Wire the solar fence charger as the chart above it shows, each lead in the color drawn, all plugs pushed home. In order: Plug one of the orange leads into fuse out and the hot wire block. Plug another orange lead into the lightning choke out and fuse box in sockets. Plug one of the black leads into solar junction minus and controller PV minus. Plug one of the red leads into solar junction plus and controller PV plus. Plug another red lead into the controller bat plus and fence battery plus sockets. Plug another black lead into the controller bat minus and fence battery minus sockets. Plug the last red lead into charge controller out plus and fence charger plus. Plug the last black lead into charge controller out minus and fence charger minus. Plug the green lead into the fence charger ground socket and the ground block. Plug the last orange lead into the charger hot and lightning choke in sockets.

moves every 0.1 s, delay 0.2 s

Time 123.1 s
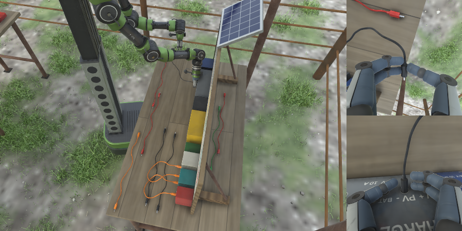C556 R540839545501600510513490599025t500478630i512520631m488520631e465752529 L513830630499599490505510599006t500513627i512491630m488489630e426762622

R477478488503516497500
R475486484503520496500
R475491483504522496500
R476494483504522496500 L499499500
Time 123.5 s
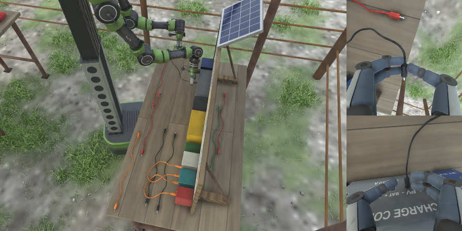C556 R533830542506599512527487595025t500479630i512520631m488520630e453757524 L513830630500599490505510599006t500513627i512491630m488489630e426762622

R476494483504523496500
R476494483503523495500
R476494484503522495500
R476495484504522495500
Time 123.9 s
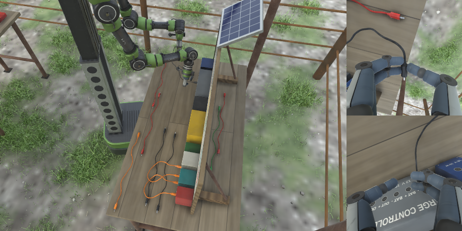C556 R526828537514598514548481585024t500479630i512520631m488520630e443761519 L513829630500599490505510599006t500513627i512491630m488489630e426762622

R477495484504522496500
R477495484504523496500 L498499500
R477494484504522496500
R476494484504522495500
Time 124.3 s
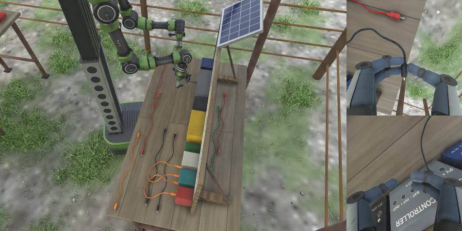C556 R518826530525596513570473566024t500479630i512520631m488520630e432763516 L513829630500599490505510599006t500513627i512491630m488489630e426762622

R476494484503522495500
R476495484503522495500 L499499499
R476495484504522496500
R477495484504523496500
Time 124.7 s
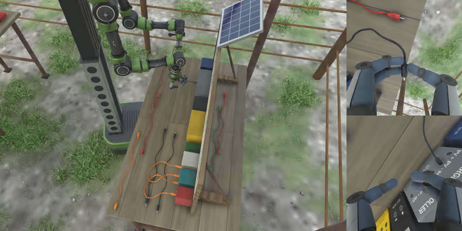C556 R511824525532594510582467546024t500479630i512520631m488520630e421764513 L513829630500599490505510599006t500513627i512491630m488489630e426762622

R478494485504522496500 L499499500
R481495487503519496500
R484496490502514497500
R490497493501509498500
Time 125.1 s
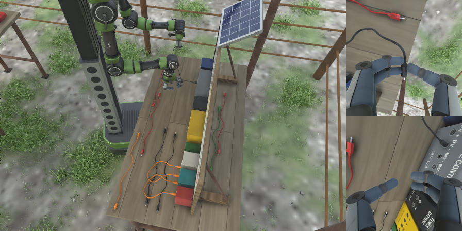C556 R504822519539592505590461521024t500479630i512520631m488520630e410763512 L513829629500599490505510599006t500513627i512491630m488489630e426762622

hold
R498499499500502499500
hold
hold
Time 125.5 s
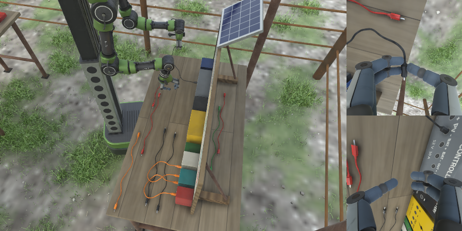C556 R501822517541591502590459511024t500479630i512520631m488520630e407763512 L512829630500599490505510599006t500513627i512491630m488489630e426762622

hold
hold
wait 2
R498500500
hold
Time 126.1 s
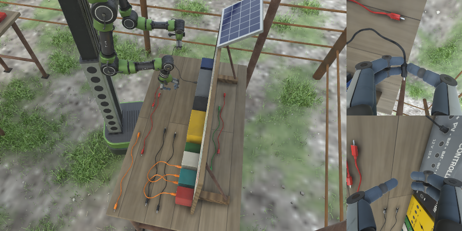C556 R500822517542591502590458511024t500479630i512520631m488520630e407763512 L513829629500599490505510599006t500513627i512491630m488489630e426762622

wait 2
R499499500 B500499499
B500491490
B500477474
B499463458
B499454449
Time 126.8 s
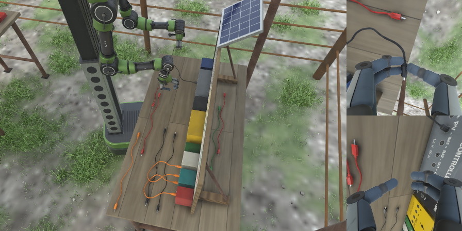C556 R499821513542591500590458509024t500479630i512520631m488520630e405763508 L514830626499599489507511599006t500513627i512491630m488489630e428762617

B499453448
L498498497501500500500 B499460455
B500473469
hold
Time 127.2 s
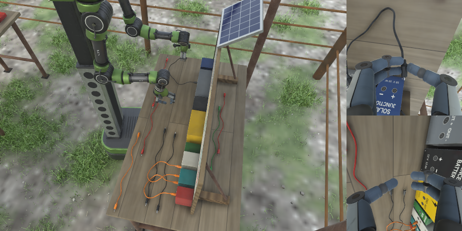C556 R492822477541591495591458495024t500479630i512520631m488520630e398763488 L523829586498600491522510597006t500513627i512491630m488489630e436762592

hold
hold
hold
hold
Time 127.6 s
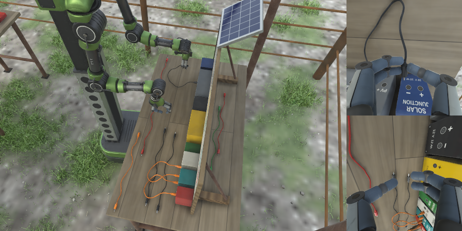C556 R489821472541591493591458493024t500479630i512520631m488520630e396763485 L523829580497599490525510596006t500513627i512491630m488489630e437762589

hold
hold
hold
hold
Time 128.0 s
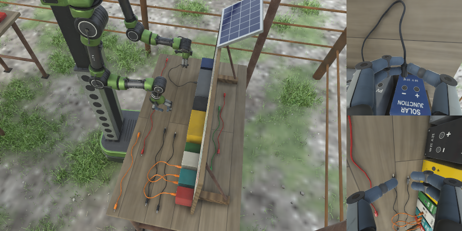C556 R489822470541591493591458492024t500479630i512520631m488520630e396763486 L524829578497600491525510596006t500513627i512491630m488489630e438762589

hold
hold
hold
hold
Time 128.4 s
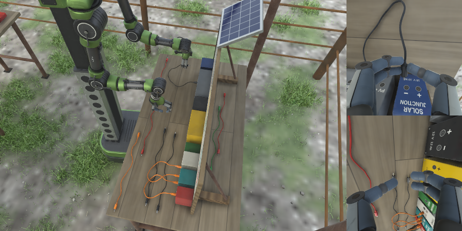C556 R489822471541591493591458492024t500479630i512520631m488520630e396763485 L524829579497599490525510596006t500513627i512491630m488489630e437762589

L502500498
L519505496
L537511495
L539517495
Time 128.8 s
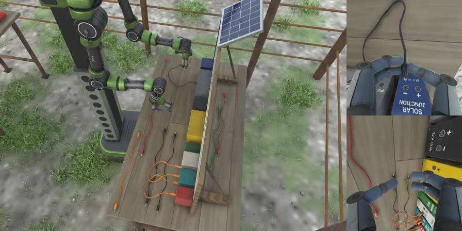C556 R489822471541591493591458492024t500479630i512520631m488520630e396763486 L526830578498600490525510596006t500513627i512491630m488489630e439762589

L530520495
L516519497
L508515498
L503509499
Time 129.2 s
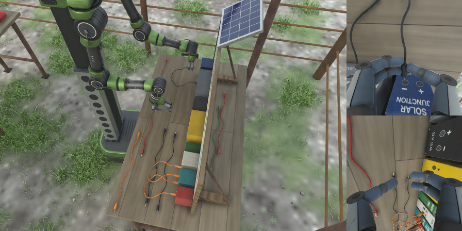C556 R489822471541591493591458492024t500479630i512520631m488520630e396763485 L537837577497599490525510596006t500513627i512491630m488489630e453758585

L501505499
L500502500
hold
hold
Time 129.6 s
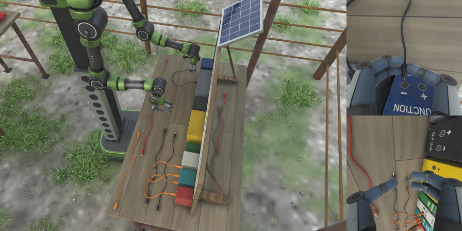C556 R489822471541591493591458492024t500479630i512520631m488520630e396763486 L538839577497599490525510596006t500513627i512491630m488489630e455757585

hold
hold
hold
L503499500
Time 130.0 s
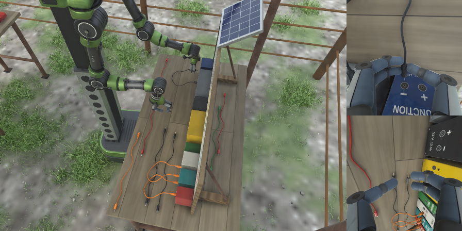C556 R489822471541591493591458492024t500479630i512520631m488520630e396763485 L539839577497599490525510596006t500513627i512491630m488489630e455757585

L508499500
L510499499
L509499499
L508499499
L507499499
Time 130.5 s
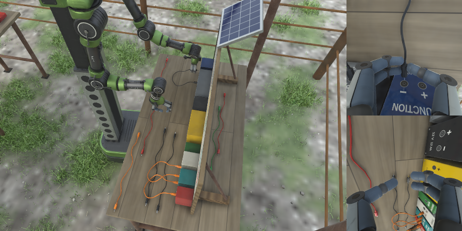C556 R489822471541591493591458492024t500479630i512520631m488520630e396763485 L541839576497599490525510596006t500513627i512491630m488489630e458755584

L506499499
L505499499
hold
hold
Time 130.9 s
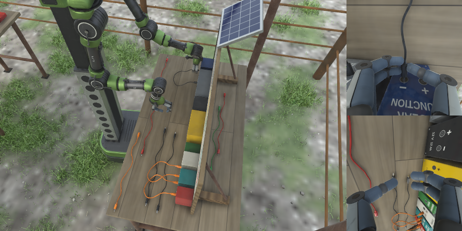C556 R489822471541591493591458492024t500479630i512520631m488520630e396763486 L544839576497599490525510596006t500513627i512491630m488489631e461754584

hold
L505498498t500492495i500507496m500509495
L508498497t500490494i500509495m500510494
L511498497
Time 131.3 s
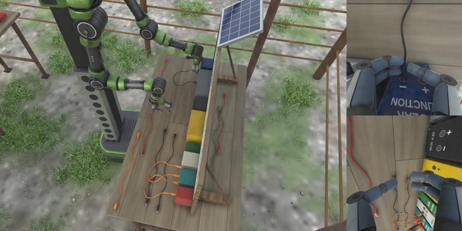C556 R489822471541591493591458492024t500479630i512520631m488520630e396763486 L544839576497599490525510596006t500513627i512491630m488489631e462754583

L513498497
L514498497
L512498497
L511498497
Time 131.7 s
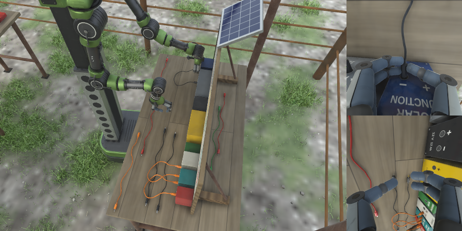C556 R489822471541591493591458492024t500479630i512520631m488520630e396763485 L546839576497599490525510596005t500512627i512491630m488489630e466752583

hold
hold
hold
hold
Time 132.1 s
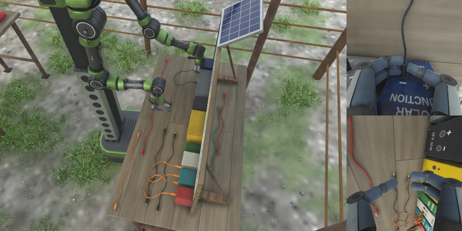C556 R488821471541591493590458492024t500479630i512520631m488520630e397763485 L547840576497600491525510596005t500512626i512491630m488489630e467751582

R497502493500500501500 L504498498t500492496i500507496m500509495
R492504486500501502500 L499499499500500500500t500498499i500500498m500502498
R488506481500501503500 L498499499t500506502i500492500m500494500
R487507480 Lt500509503i500490501m500491500
R486506480500501502500 Lt500509503i500489501m500491500
R485505480499502502500 L496497500i500494501m500494500
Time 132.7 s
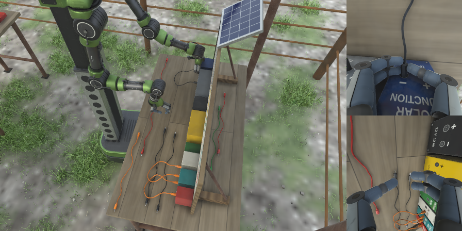C556 R486823466539592493591460491024t500479630i512520631m488520630e396763487 L547840575497600491525510596011t500515627i512487629m488486630e465752583

R485505480499502503500 L491485502500499500500t500502500i500498500
R485505480499502503500 L486473502499497500500
R486506480 L477473496498491499500t500499500m500501500
R486506480500501503500 L470481487496484499500
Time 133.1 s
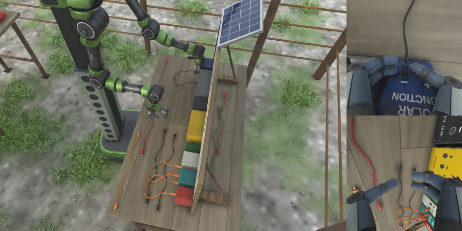C556 R482825459536593492592463490024t500479630i512520631m488520630e395762489 L546837575497600490524510596026t500522629i512480630m488479630e461754584

R486506481500501503500 L465490480495479499500
R487505480499501503500 L464495478494477499500
R487505480499502502500 L464497477494477499500
R486505480499502502500 L465498477494477499500
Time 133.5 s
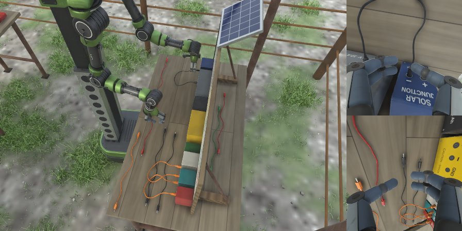C556 R477828452533594492593466489024t500479630i512520631m488520630e396763490 L536830571501599486506514599024t500521630i512480630m488480630e451759585

R486505481500502503500 L465498477494477499500
R486506480500501503500 L464498477494477499500
R486506480500501504500 L464498477494477499500
R486506480500501504500 L465497477494477499500
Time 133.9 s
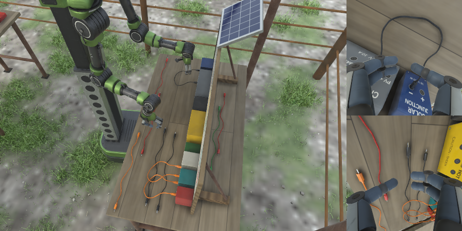C556 R472830443530595491594469487024t500479630i512520631m488520630e398763491 L522830561509597480475522594024t500521630i512480630m488480630e441761586

R486505480500501505500 L465497477494477499500
R487505480501502505500 L465498476494477499500
R487505480501502505500 L465498476494477499500
R486506481501502505500 L465498477494477499500
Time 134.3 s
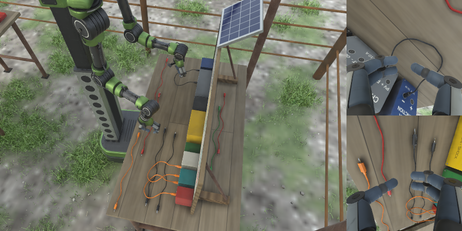C556 R468832437525596491595473486024t500479630i512520631m488520630e402763490 L512829553517596477454528584024t500521630i512480630m488480630e432763588

R486506481501501505500 L465498477494477499500
R486506481501501505500 L465500476494477500500
R487505480501501505500 L465503476496477502500
R487505480501501505500 L465507477498478505500
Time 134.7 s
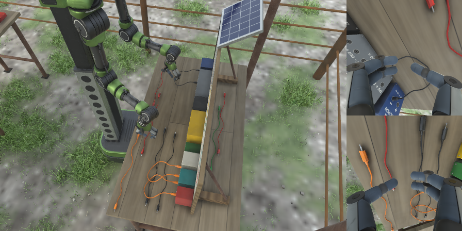C556 R464834430520598492596479484024t500479630i512520631m488520630e406764488 L500828544525594477433534566024t500521630i512480630m488480630e424764591

R486505480501501505500 L466511478500478508500
R486505480500502505500 L468515479501479511500
R486505480501502504500 L469517479502480512500
R487505481501501504500 L470517480502481513500
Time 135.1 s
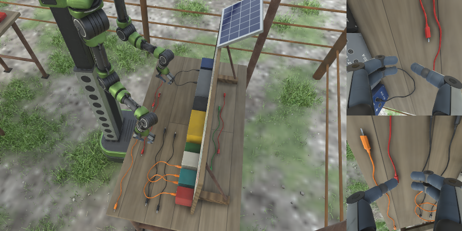C556 R459836423514599494597485482024t500479630i512520631m488520630e410764484 L489831536525595483416530544024t500521630i512480630m488480630e423764591

R489504484501501504500 L473514484502484511500
R491503488 L479511488501487508500
R494502493500501502500 L487507493500492505500
R496501497 L493504497500496503500
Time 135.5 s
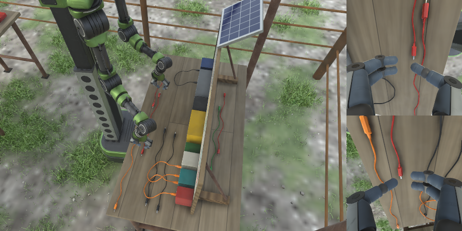C556 R455838416509599495598490480024t500479630i512520631m488520630e413764480 L479837529515598490405517525024t500521630i512480630m488480630e426764589

L497501499
hold
hold
hold
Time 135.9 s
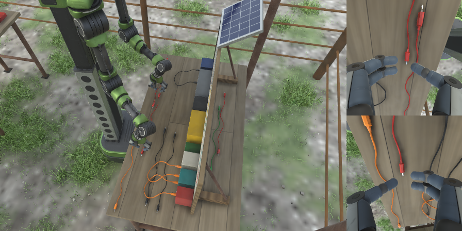C556 R454839414508600495598491480024t500479630i512520631m488520630e414764480 L476839527512599491403513520024t500521630i512480630m488480630e426763588

R500512504501500501500 L499513499502499503500
R500525507503500502500 L500526498505498505500
R501533508503500503500 L500534497506498506500
R501533507503501503500 L500533497506499505500
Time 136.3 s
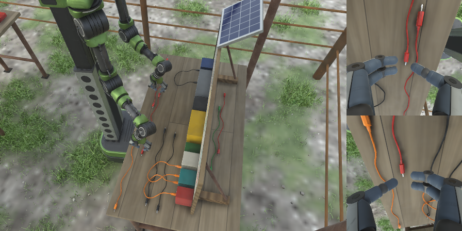C556 R454843415506600496598493480024t500479630i512520631m488520630e415764479 L476843527509599493402510519024t500521630i512480630m488480630e429763586

R500527505 L500527498504499503500
R499521504 L499521500
R498514503 L498515502
R498509502500500500500 L498510502
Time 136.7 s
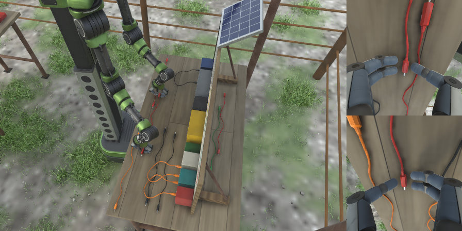C556 R454853417503600499598496479024t500479630i512520631m488520630e418763475 L477853526504600499402504518024t500521630i512480630m488480630e435762579

R499505501 L499506501
R500505501
Rt500498502 L501505501500500500500t500502502
Rt500497502
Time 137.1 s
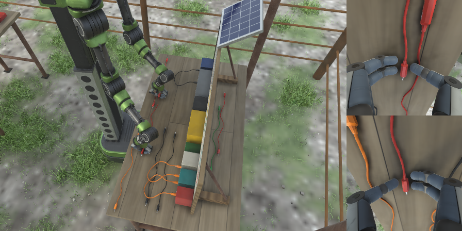C556 R454855417503600499598497479023t500481628i512520631m488520630e419763474 L476855526504600499402504518022t500519628i512480630m488480630e436761578

Rt500497503 L501504501t500503503
hold
Rt500497504 Lt500503504
Rt500501503i500496500m500496500 Lt500499503i500504500m500504500
Rt500503502i500495500m500495500 Lt500498502i500505500
